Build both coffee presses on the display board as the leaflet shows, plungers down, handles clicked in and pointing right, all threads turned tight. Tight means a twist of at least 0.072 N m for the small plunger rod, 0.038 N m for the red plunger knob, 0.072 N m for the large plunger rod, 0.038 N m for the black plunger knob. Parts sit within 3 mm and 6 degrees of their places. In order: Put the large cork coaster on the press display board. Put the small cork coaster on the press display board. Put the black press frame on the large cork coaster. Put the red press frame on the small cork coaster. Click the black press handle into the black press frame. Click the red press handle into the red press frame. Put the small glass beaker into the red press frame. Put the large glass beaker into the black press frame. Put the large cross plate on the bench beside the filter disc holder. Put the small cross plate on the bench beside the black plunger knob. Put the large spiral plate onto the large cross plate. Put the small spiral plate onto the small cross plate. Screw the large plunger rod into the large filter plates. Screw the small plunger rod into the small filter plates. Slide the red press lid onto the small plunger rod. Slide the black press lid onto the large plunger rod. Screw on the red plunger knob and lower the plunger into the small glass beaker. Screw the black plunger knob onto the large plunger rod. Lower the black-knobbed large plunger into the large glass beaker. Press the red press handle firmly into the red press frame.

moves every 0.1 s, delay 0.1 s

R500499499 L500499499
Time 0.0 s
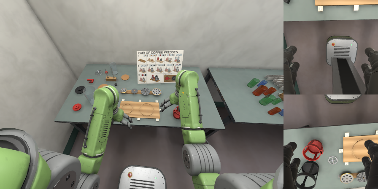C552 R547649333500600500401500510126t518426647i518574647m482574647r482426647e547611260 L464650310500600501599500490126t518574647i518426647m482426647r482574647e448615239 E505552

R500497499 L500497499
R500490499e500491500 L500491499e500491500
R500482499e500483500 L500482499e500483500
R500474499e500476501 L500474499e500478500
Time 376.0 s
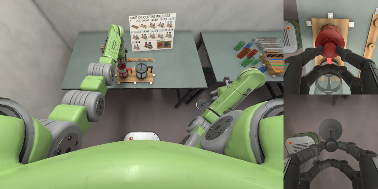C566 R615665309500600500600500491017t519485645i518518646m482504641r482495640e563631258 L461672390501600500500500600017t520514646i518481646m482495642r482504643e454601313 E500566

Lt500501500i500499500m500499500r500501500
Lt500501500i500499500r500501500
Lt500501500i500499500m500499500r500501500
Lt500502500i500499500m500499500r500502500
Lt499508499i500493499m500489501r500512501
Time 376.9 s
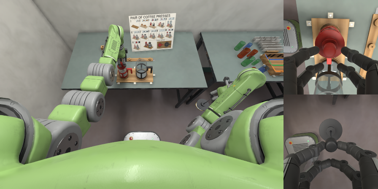C566 R615665308500600500600500491017t519485645i518518646m482504641r482495640e563631258 L461672390501600499500501600041t519527646i518470646m482477646r482523646e454602313 E500566

Lr500503501
Lm500498500
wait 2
L499498498
L499495498
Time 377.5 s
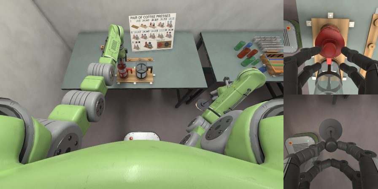C566 R615665308500600500600500491017t519485645i518518646m482504641r482495640e563631258 L461672390501600499500501600038t519527647i518473646m482473646r482527647e454602313 E500566

L499488498
L497481498
L492475498
L486474499
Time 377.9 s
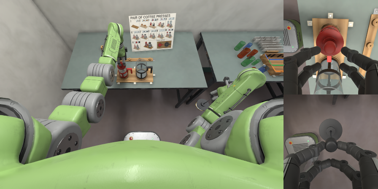C566 R615665308500600500600500491017t519485645i518518646m482504641r482495640e563631258 L461668390501600500500500600038t519527647i518473646m482473646r482527647e453601313 E500566

L480479498
L480485498
L488493498
hold
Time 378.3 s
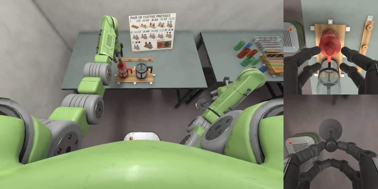C566 R615665308500600500600500491017t519485645i518518646m482504641r482495640e563631258 L455660390501600500500500600038t519527647i518473646m482473646r482527647e450600313 E500566

L499500498
hold
hold
hold
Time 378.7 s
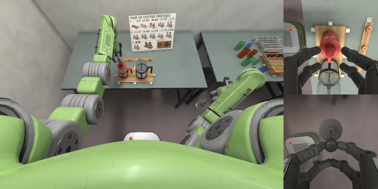C566 R615665308500600500600500491017t519485645i518518646m482504641r482495640e564631258 L454659390501600500500500600038t519527647i518473646m482473646r482527647e450600312 E500566

L500499498
hold
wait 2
R489493510500495500500 L487497487
R478487522500489500500 L474495475
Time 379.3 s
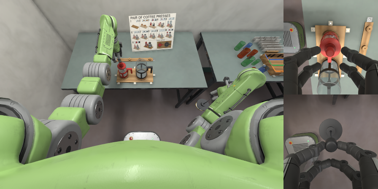C566 R615665309500600500600500491017t519485645i518518646m482504641r482495640e563631258 L454659390501600500500500600038t519527647i518473646m482473646r482527647e450600312 E500566

R464481532500483500500 L461494463
R455478535500480500500 L453493457
R449477535501478500500 L450493453
R448477533501478500500 L451492453499500501500
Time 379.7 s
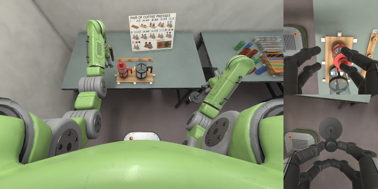C566 R600658322501600500599500516017t519485645i518518646m482504641r482495640e561624262 L438657375501600500500500600038t519527647i518473646m482473646r482527647e444608301 E500566

R447478532501479501500 L452492454
R448479532500479501500 L452492454
R448479532500479501500 L452492454
R448478532501479501500i500447455 L453492455
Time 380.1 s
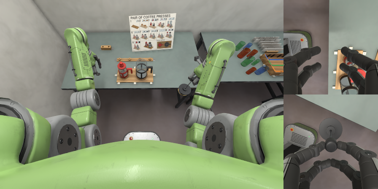C566 R579650336501600499589500545017t519485645i518518646m482504641r482495640e556616267 L419654357501600500500500600038t519527647i518473646m482473646r482527647e437612286 E500566

R448478530501480501500e487477521 L460494462
R450479528501480501500e487476521 L469495470
R459482522501484501500e488479518 L482497483
R468487517501487501500e490486515 L494499493
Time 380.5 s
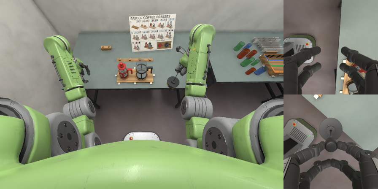C566 R558642349500600500573500569017t519485645i518518646m482504641r482495640e551607276 L404653343501600500500500600038t519527647i518473646m482473646r482527647e434612276 E500566

R468486517501487501500
R461483520501484500500
R453479521500480500500
R447477521500478501500e479474525
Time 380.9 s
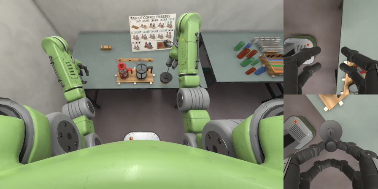C566 R543636357501600500557500582017t519485645i518518646m482504641r482495640e546601283 L403652343500600499500501600038t519527647i518473646m482473646r482527647e433612275 E500566

R444476521501477501500e477472525
R443476522501477501500e475473526
R444478522501476501500 L500499498
R445481522501476501500
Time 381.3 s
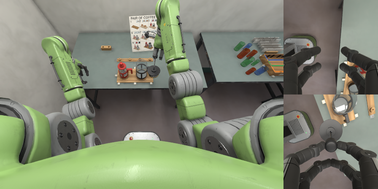C566 R520627366500600499527501596017t519485645i518518646m482504641r482495640e537590293 L403653342500600499500501600038t519527647i518473646m482473646r482527647e433612275 E500566

R453487518501480501500
R465491514501485501500
R482495507501491501500
R495497502
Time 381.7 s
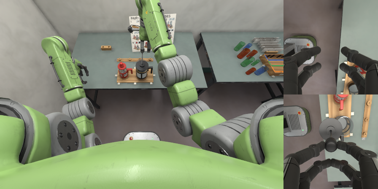C566 R502623374500600499501501600017t519485645i518518646m482504641r482495640e527582302 L403653342500600499500501600038t519527647i518473646m482473646r482527647e434612274 E500566

hold
hold
hold
hold
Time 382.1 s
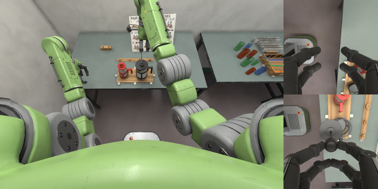C566 R502623374500600500500500600017t519485645i518518646m482504641r482495640e526581304 L403652342500600499500501600038t519527647i518473646m482473646r482527647e433612275 E500566

R502500499
R503500498 L501499500
L502499500
R503499498
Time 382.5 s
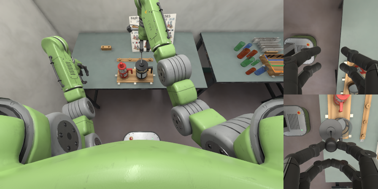C566 R502623374500600500500500600017t519485645i518518646m482504641r482495640e526582303 L403653342500600499500501600038t519527647i518473646m482473646r482527647e434612275 E500566

hold
hold
hold
hold
